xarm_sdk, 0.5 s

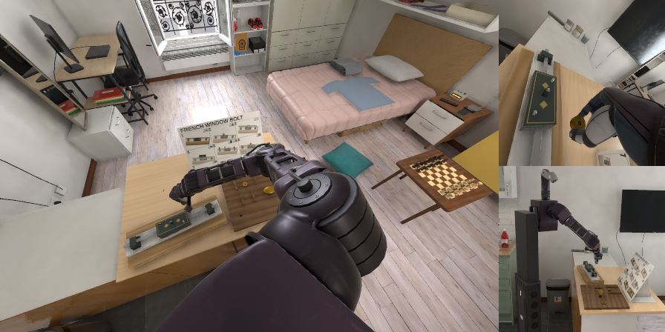R 490 -76 153, 0 -1 -100, 85 52 0, 11, tips 13 22 104, 13 54 105, 6 38 53, -8 35 48, -18 35 43. Base. Head -48 55. Camera 99 -56 809, 38 -42 -82, -74 -67 0
arm.set_servo_cartesian([489.9, -76.3, 153.1, 180.0, 0.4, 121.6])
arm.set_gripper_position(114)
arm.move_thumb(12.5, 22.5, 104.2)
arm.move_index(12.6, 54.1, 105.0)
arm.move_middle(5.6, 37.7, 52.7)
arm.move_ring(-8.2, 34.6, 47.6)
arm.move_little(-18.2, 34.5, 43.3)
base.move(0.0, 0.0, 0.0)
head.move(-47.9, 55.0)

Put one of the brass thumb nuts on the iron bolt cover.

arm.set_servo_cartesian([507.3, 35.2, 143.1, 180.3, 0.0, 160.7])
arm.set_gripper_position(0)
arm.move_thumb(13.6, 36.9, 99.8)
arm.move_index(14.5, 39.8, 100.3)
arm.move_middle(5.6, 37.7, 52.6)
arm.move_ring(-8.3, 34.7, 47.4)
arm.move_little(-17.9, 34.5, 43.3)
base.move(0.0, 0.1, 0.0)
